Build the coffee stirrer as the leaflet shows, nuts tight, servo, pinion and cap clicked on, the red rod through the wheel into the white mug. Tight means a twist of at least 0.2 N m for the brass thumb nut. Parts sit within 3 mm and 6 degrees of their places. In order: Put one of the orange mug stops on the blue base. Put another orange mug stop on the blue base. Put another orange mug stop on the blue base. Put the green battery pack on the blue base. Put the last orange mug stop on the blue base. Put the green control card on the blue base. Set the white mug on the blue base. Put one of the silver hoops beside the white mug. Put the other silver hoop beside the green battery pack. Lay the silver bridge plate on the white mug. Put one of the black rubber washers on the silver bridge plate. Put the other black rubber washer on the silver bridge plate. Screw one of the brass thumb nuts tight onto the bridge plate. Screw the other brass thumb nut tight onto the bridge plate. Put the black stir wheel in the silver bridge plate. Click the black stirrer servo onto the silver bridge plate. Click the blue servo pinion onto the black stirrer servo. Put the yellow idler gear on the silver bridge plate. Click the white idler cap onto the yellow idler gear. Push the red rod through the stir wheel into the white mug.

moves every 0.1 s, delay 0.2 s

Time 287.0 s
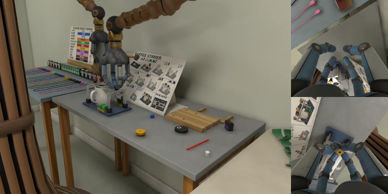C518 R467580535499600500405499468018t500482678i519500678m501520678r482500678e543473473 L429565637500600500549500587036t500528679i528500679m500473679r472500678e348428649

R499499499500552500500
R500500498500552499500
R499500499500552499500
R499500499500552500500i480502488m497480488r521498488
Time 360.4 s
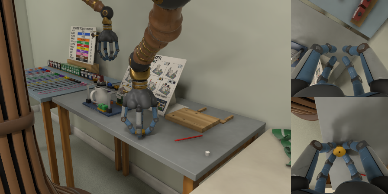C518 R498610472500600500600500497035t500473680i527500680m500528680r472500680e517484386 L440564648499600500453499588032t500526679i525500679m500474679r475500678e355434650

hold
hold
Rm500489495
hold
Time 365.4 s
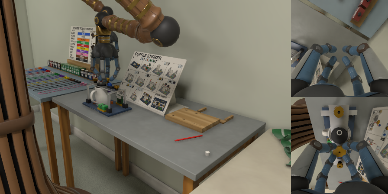C518 R451575551500600500600500497033t500475679i526500678m500527679r473500679e520513474 L439564648499600500453499588032t500526679i525500679m500474679r475500678e355433650

R500504498
R500504499
R500504499
R500504499
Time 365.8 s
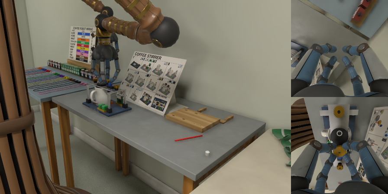C518 R451578551500600500600500497033t500475679i526500678m500527679r473500679e520514473 L439564648499600500453499588032t500526679i525500679m500474679r475500678e355433650

R500504499
hold
hold
Rt500509495i488500494m500486493r514500493
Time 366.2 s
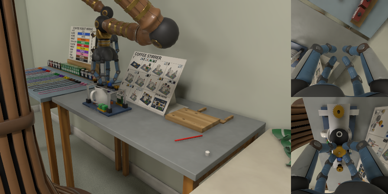C518 R452579551500600500600500497033t500475679i526500678m500527679r473500679e519514473 L439564648499600500453499588032t500526679i525500679m500474679r475500678e355433650

Rt500504498i495500498m500493497r506500497
R500499498t500499500i501500500m500501500r499500500
hold
Rt500499500i501500500m500502500r499500500
R499497499t500498500i502500500m500502500r498500500e502498501
R499486499t500496500i504500500m500504500r496500500e504494504
R501475497t500493500i506500500m500506500r494500500e506492503
R509470489500497500500m500504500r496500500e512487495
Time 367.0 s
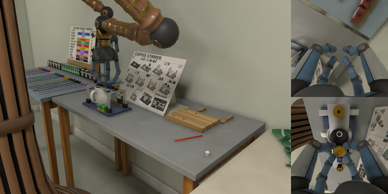C518 R451579551500600500600500497038t500472679i528500679m500530679r471500679e519514473 L439564648499600500453499588032t500526679i525500679m500474679r475500678e355433650

R518472480500493500500t500497500i504500500e519482483
R526487470500490500500e522480467
R532503463500488500500e522479455
R535511461499487500500e520477450
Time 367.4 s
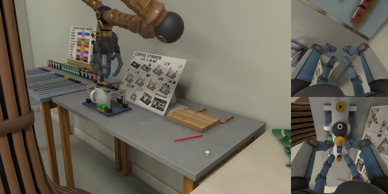C518 R455567547500600500600500502050t500465679i534500679m500534679r466500679e525509470 L439565648499600500453500588032t500526679i525500679m500474679r475500678e355433650

R535512461499487500500e517474449
R533512461499487500500e515471450
R533513461499487500500e512470451
R534513462500487500500e508469453
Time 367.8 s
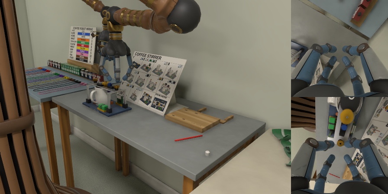C518 R470571531500600501598500522050t500465679i535500679m500534679r466500679e534498448 L440564648499600500453499588032t500526679i525500679m500474679r475500678e354433650

R534512462500487500500e505468455
R533512462499487501500e503467458
R533512462499487500500e501468462
R533512462500487500500e499467465
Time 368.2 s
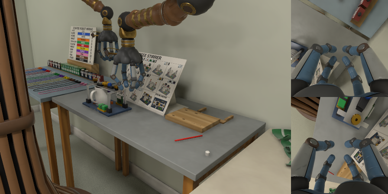C518 R486577515500600501591499541050t500465679i535500679m500534679r466500679e537484426 L440564648499600500453499588032t500526679i525500679m500474679r475500678e354433650

R533512462500487500500e498467468
R534512462500487500500e497467471
R533513462500487500500e496470476
R533512462500487500500e496471481
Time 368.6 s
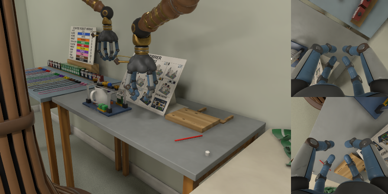C518 R501582498500600500581500559050t500465679i535500679m500534679r466500679e537470409 L440564648499600500453499588032t500526679i525500679m500474679r475500678e355433650

R533512462500487500500e490482476
R534512462500487500500e479499465
R533512462500487500500e478503467
R532512462500487499500e487494480
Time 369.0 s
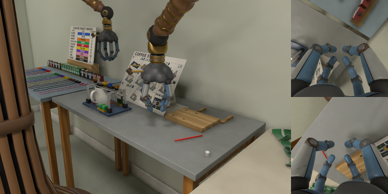C518 R517588481500600500567500575050t500465679i535500679m500534679r466500679e534458397 L440564648499600500453499588032t500526679i525500679m500474679r475500678e355433650

R532512462500487499500e486497481
R533512463500487499500e488497484
R533512463500487499500e494493491
R533512463499487499500e491500489
